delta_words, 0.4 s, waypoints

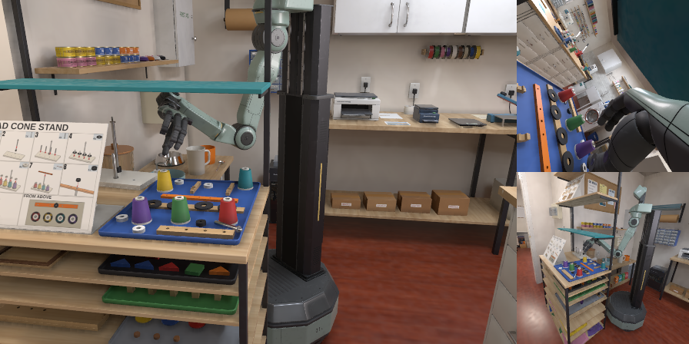R -282 306 1212, -15 76 -64, 53 -48 -70, 54, tips 19 20 149, 30 93 150, 9 93 150, -13 48 80. Base. Camera 1327, 0 31 95, 100 0 0

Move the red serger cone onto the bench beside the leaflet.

R right 43 up 7 near 34 tipnear 3 ccw 7 tipright 15 open 1t500500500m500500500r500500500 B500500500
